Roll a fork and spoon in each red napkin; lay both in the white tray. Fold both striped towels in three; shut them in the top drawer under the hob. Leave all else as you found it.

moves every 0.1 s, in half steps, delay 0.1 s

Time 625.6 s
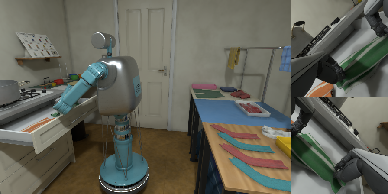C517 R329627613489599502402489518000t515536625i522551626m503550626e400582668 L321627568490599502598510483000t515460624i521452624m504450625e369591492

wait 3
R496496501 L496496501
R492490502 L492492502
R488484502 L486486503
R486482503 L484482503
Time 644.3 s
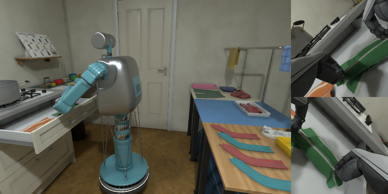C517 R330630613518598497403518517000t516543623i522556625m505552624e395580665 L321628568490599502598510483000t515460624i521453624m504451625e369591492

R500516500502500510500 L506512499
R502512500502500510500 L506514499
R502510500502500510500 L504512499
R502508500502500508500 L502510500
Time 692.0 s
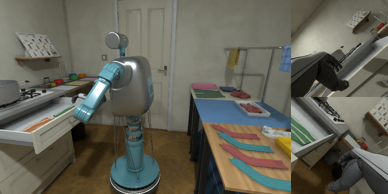C517 R373607665494600501402494518070t515505624i521589626m504589625e464554695 L371605540430571512570571488042t515482625i521425626m504425625e417591457

L530514496503500524500
L526512497503500522500
L520508498504502520500
L514506497503500516500
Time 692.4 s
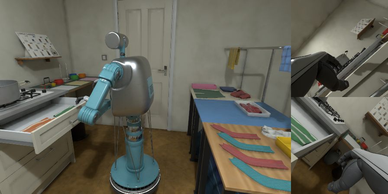C517 R373607665494600501402494518070t515505624i521589626m504589625e464554695 L377607539419557514556582490042t515482625i521425626m504425625e423593456

L510504498502500510500
L506502499501500506500
hold
hold
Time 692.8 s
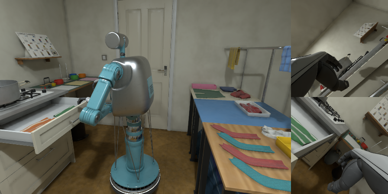C517 R373607665494600501402494518070t515505624i521589626m504589625e464554695 L379608538415550516549587491042t515482625i521425626m504425625e424594456

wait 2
L498500500
hold
L498500500
hold
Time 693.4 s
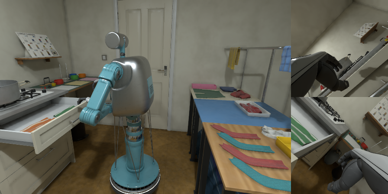C517 R373607665494600501402494518070t515505624i521589626m504589625e464554695 L379608538415550515549587492042t515482625i521425626m504425625e424594456

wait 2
R500510500e500518500 L498510500e520514498
R500528500e500542498 L498526500500500498500e546538494
R500546500500500498500e500560500 L500544500e558554496
R498554500e498564500 L500552500e559558500
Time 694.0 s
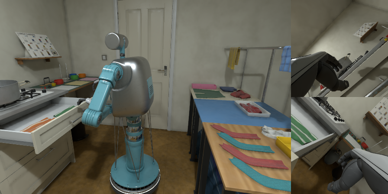C517 R373610665494600501402494518070t515505624i521589626m504589625e464558695 L379611538415550515550586491042t515482625i521425626m504425625e429597456

R498554500e500562500 L500554500e554554503
R500546500e500552502 L500546500e539548502
R500540500e500548502 L500540500e533544503
R500536500e500546502 L500538500e535542503
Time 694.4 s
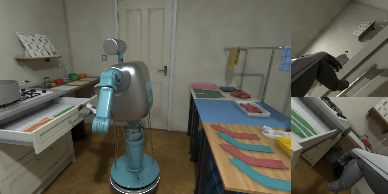C517 R372621665495600501402495518070t515505624i521589626m504589625e464570695 L379622538415551515550586491042t515482625i521425626m504425625e440609456

R502530500e500544502 L502532500e538542504
R502516500500500502500e501536504 L502518500e538534506
Re502520502 L500504500500500502500e530516506
R500498500
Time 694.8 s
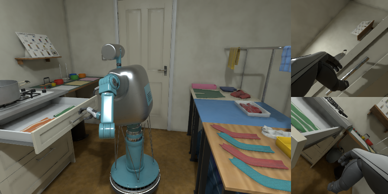C517 R373627665494600501402494518070t515505624i521589626m504589625e464580695 L379628538415551515550586491042t515482625i521425626m504425625e447617457

hold
hold
hold
L492506502
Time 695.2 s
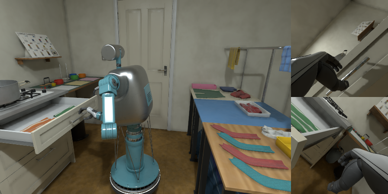C517 R373627665494600501402494518070t515505624i521589626m504589625e464580695 L379628538415550515549587492042t515482625i521425626m504425625e449617457

L484510503
L480512502
L480512502
L480512504
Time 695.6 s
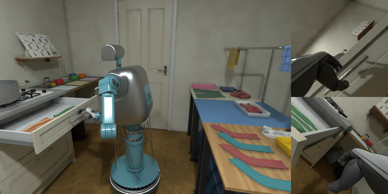C517 R373627665494600501402494518070t515505624i521589626m504589625e464580695 L376630539415550515549587492042t515482625i521425626m504425625e448618458

L480512504498500498500
hold
L496502501
hold
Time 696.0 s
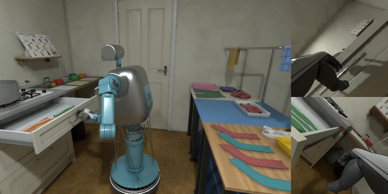C517 R373627665494600501402494518070t515505624i521589626m504589625e464580695 L372632539415550515550586491042t515482625i521425626m504425625e446620460

hold
Lt500495500i500506500m500505500
hold
Lt500495500i500506500m500505500
Lt500495500i500506500m500505500
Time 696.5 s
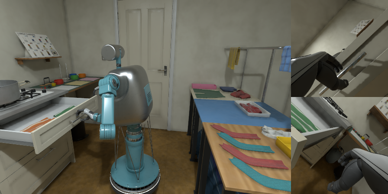C517 R373627665494600501402494518070t515505624i521589626m504589625e464580695 L372632539415551515550586491034t515478625i521430626m504429625e446620460

Lt500495500i500506500m500505500
Lt500495500i500506500m500505500
Lt500495500i500507500m500505500
Lt500495500i500506500m500505500
